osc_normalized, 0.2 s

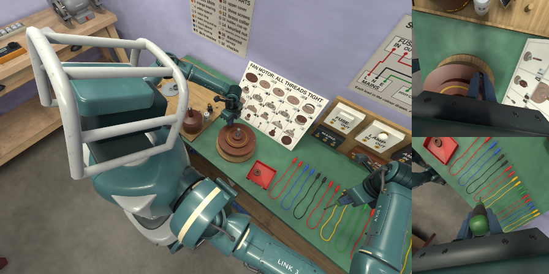R 401 -508 272, 0 0 -100, 89 -46 0, 29. L 494 34 98, 0 0 -100, 100 -5 0, 8. Base. Camera -10 -288 928, 36 37 -85, 67 -74 -3

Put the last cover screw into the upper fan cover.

[0.000, 0.000, 0.000, 0.000, 0.000, 0.000, 0.99, 0.001, 0.004, -0.011, 0.000, 0.000, 0.000, 0.91, 0.000, 0.000, 0.000]
